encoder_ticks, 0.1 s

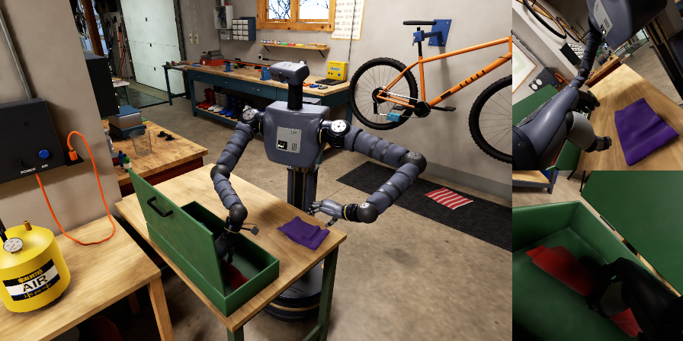R joints 55 8 -67 64 16 -72 68, 670 -33 27, 4 -1 -100, 98 -20 4, 29, tips 16 25 124, 21 70 125, 4 69 125, -13 66 122, -27 66 109. L joints 60 77 -80 102 -30 72 78, 368 251 161, -12 -49 -86, 20 84 -51, 64, tips 15 -7 124, 21 -86 125, 4 -86 125, -12 -87 122, -28 -89 109. Torso joints 716. Base. Camera 1396 516 926, -78 -42 -46, -47 88 -2
2678,2137,1286,2780,2233,1234,2818,29,16,25,124,21,70,125,4,69,125,-13,66,122,-27,66,109,2727,2924,1142,3206,1711,2870,2937,64,15,-7,124,21,-86,125,4,-86,125,-12,-87,122,-28,-89,109,716,0,0,2048

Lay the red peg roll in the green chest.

2681,2133,1285,2762,2227,1247,2815,14,17,43,119,21,59,123,4,65,123,-13,65,122,-27,66,109,2727,2923,1143,3206,1711,2870,2937,64,15,-8,124,21,-86,125,4,-86,125,-12,-86,122,-28,-89,109,716,0,0,2048
